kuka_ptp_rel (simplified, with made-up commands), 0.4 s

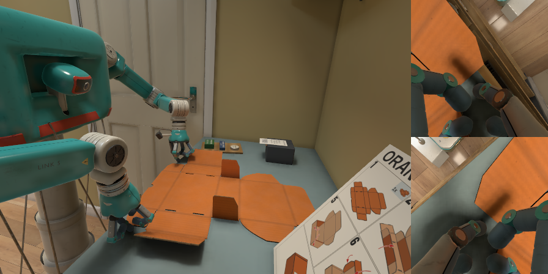R joints 47 48 -71 113 59 -69 73, 365 -156 12, 6 21 -98, 100 1 6, 5, tips 0 1 123, 20 0 91, 0 20 91, -20 0 91. L joints 23 51 -42 115 57 -80 52, 362 245 12, 6 -22 -97, -100 -1 -6, 5, tips 0 -1 123, 19 0 91, 0 -19 91, -19 0 91. Torso joints 494. Base. Camera 605 -529 373, -16 94 -30, 98 18 2

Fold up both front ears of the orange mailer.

R: PTP_REL {A1 0.87, A2 -2.44, A3 -0.01, A4 -0.37, A5 -0.55, A6 -1.48, A7 1.76}
R: GRIP(7.0)
L: PTP_REL {A1 1.19, A2 -2.37, A3 -1.21, A4 0.33, A5 -1.62, A6 -1.40, A7 2.30}
L: GRIP(6.2)
